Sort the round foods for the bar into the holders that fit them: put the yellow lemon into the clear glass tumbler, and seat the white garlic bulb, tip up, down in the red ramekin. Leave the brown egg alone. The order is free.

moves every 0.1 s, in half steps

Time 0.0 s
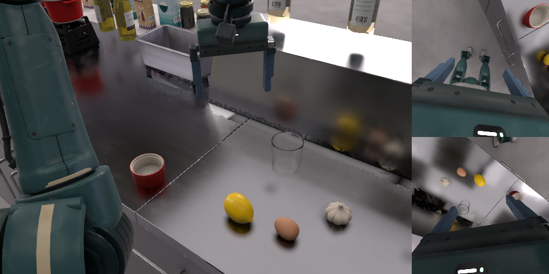C537 R504587400501600500400501490110e443519356 L393597387500600500600500509110e321547371

R500500500500500500468
R500508500500498500500
R500524500500494500500
R501548501500488500500
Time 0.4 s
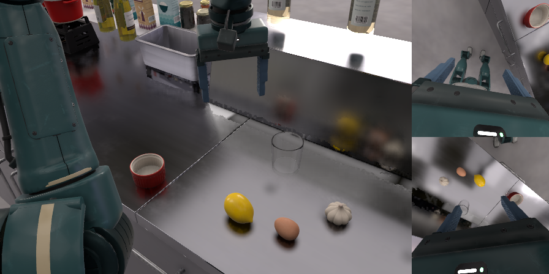C537 R504591400501600500401501488085e444520356 L393597387500600500600500509110e321547371

R501572501500482500500e514506514
R503594500500476500500e523506519
R503608500500472500500e530510526
R504612501500470500500e536516532
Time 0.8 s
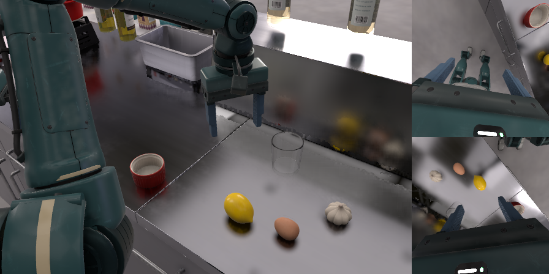C537 R504608400500600500404500472078e448521361 L393597387500600500600500509110e321547371

R503614503500470500500e543520533
R503612500500472500500
R503612500501472501500
R503606500501472501500
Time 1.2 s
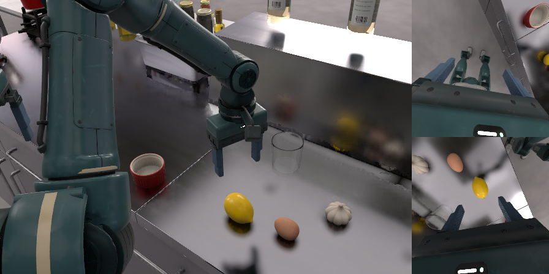C537 R505635400500600500413500450078e458527369 L393597387500600500600500509110e321547371

R501598501500474500500
R500578500501480499500e544530526
R500554500501486499500e536522515
R501528499500492500500
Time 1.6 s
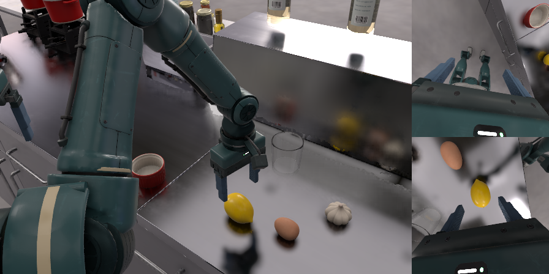C537 R505650400500600500421500439078e468534375 L393597387500600500600500509110e321547371

hold
hold
R500500500
R500510500
R500524500
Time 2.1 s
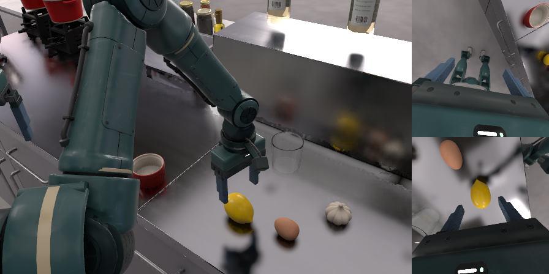C537 R505651400500600500421500438078e469535375 L393597387500600500600500509110e321547371

R501542499
R501554499e519532524
R501556499e508540530
R499548499e494540530
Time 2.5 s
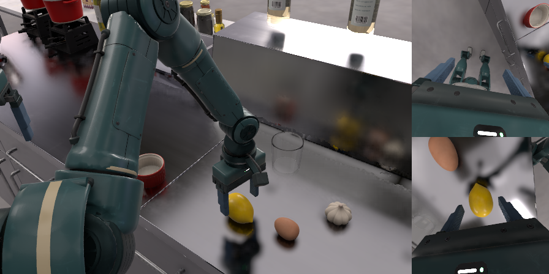C537 R505661400500600499421500438078e472542380 L394597387500600500600500509110e321547371

R497534500503498500500e491530521
R499520501
R500510500500500500500
hold
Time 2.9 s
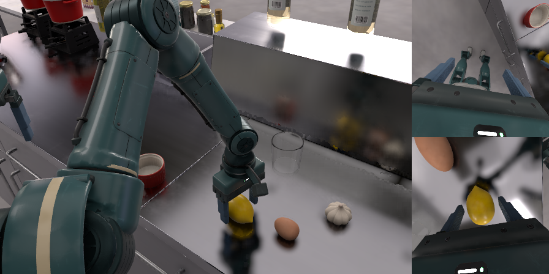C537 R505667400500600500422500438078e471546383 L393597387500600500600500509110e321547371

hold
R500498500500500500472
hold
hold
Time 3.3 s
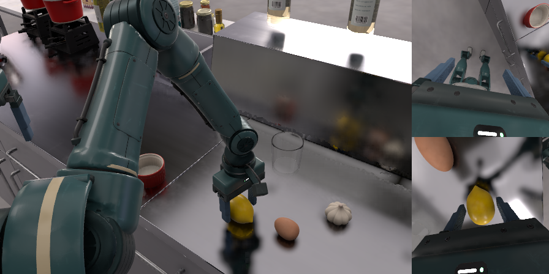C537 R505666400500600500422500438065e471546384 L393597387500600500600500509110e321547371

hold
hold
hold
hold
R500500500500500500494
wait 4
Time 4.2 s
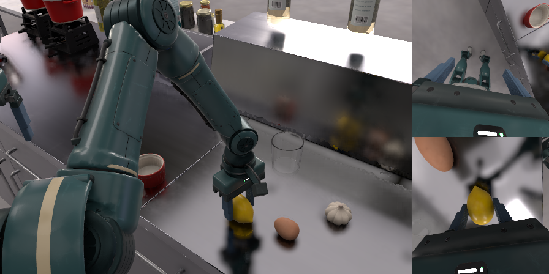C537 R505666400500600500422500438054e470546384 L393597387500600500600500509110e321547371

R500488500
R503476500497498497500
R506460503491494492500
R509450505487490488500
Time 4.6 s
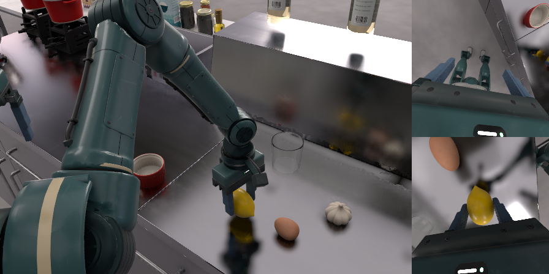C537 R506660400504600496423500436054e465545383 L394597387500600500600500509110e321547371

R512446511481486482500
R519450515477484478500
R525456521475484477500
R526460525475482474500
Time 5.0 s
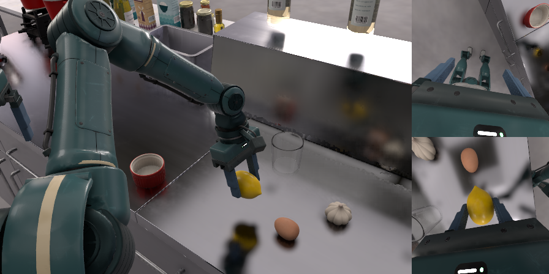C537 R509651403518597483430500428054e449549386 L393597387500600500600500509110e321547371

R529462528477482472500
R532464530477482472500
R532466533480482472500
R532468536480482472500
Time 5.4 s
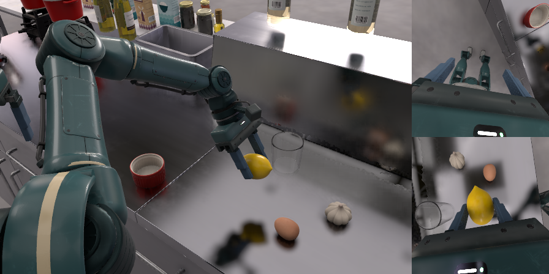C537 R517643411542586470442500419054e440558388 L393597387500600500600500509110e321547371

R533468537481482471500
R535470536481482468500
R535472539484482468500
R535472542484480468500
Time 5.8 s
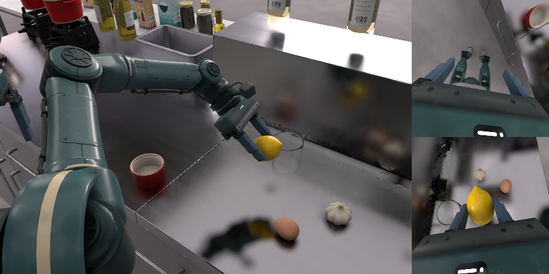C537 R524636419564569467453501412054e436569391 L393597387500600500600500509110e321547371

R535472542485482469500
R534474543487482468500
R535478544488482466500
R534482546488480466500e510550507
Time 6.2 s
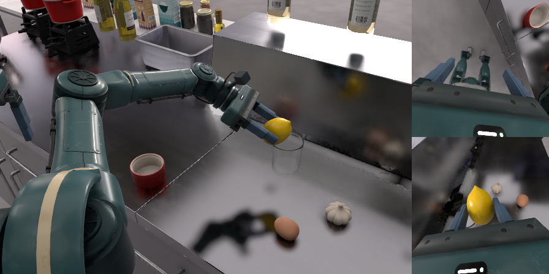C537 R532631428582549470466501406054e436581392 L393597387500600500600500509110e321547371

R534486546488480466500
R531490543491482466500
R529498539492484468500
R523506533494484472500
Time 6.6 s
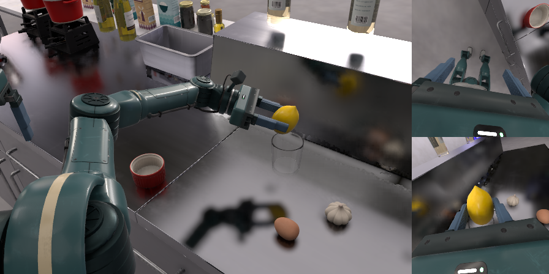C537 R538630437594526479478500402054e440592393 L393597387500600500600500509110e321548371

R516510524497488477500
R507508513498492484500
R503504506498496493500
hold
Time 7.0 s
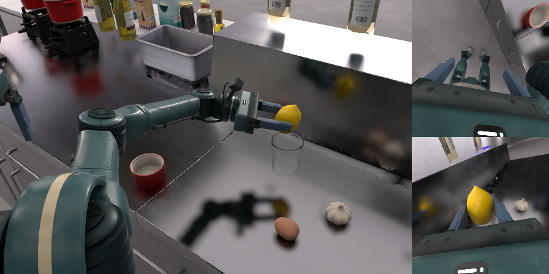C537 R540632440597517483483500401054e441600392 L393597387500600500600500509110e321548371

hold
hold
R501510499
R501522496
R503538494
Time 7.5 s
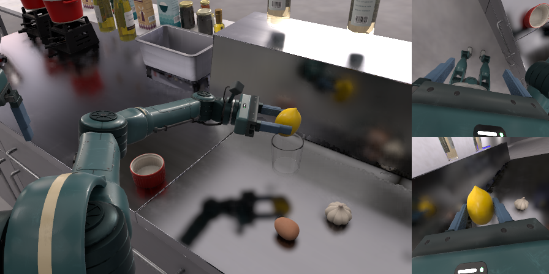C537 R540635439597517483483500401054e442601392 L393597387500600500600500509110e321548371

R504548496
R503550497
R501542499
R499528501
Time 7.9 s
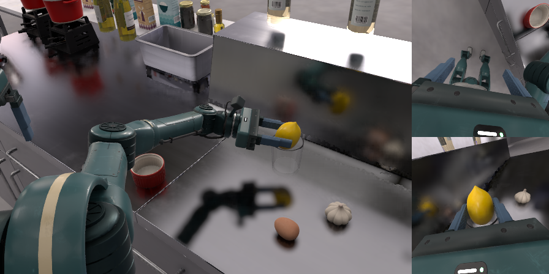C537 R541644439597517483483500401054e445608391 L393597387500600500600500509110e321548371

R500516500500500500510
R500506500500500500508
hold
hold
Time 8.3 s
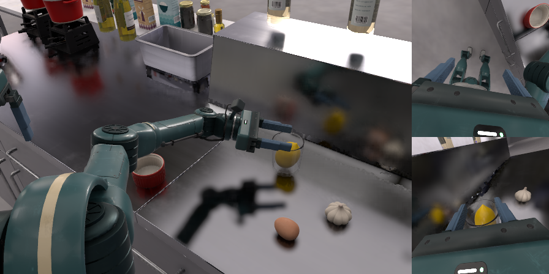C537 R541645439597517483483500401062e446609391 L393597387500600500600500509110e321548371

hold
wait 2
R500490497
R503478494500502503516
R507468487502508507500e497464506
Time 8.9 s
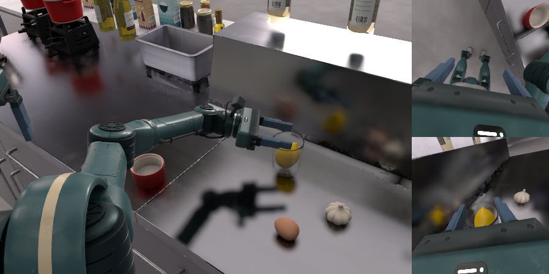C537 R541642438597518482482500402067e444607391 L393597387500600500600500509110e321548371

R512468476503514514500e502450510
R520476461506520520500e509446511
R524492451508524524500e517450511
R527504446508526527500
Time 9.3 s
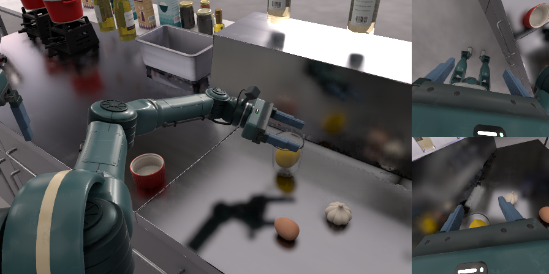C537 R545639429589533469467501405078e446597394 L393597387500600500600500509110e321547371

R527514443509526528500
R527516443512526528500
R526518441513528527500
R526520444515528525500
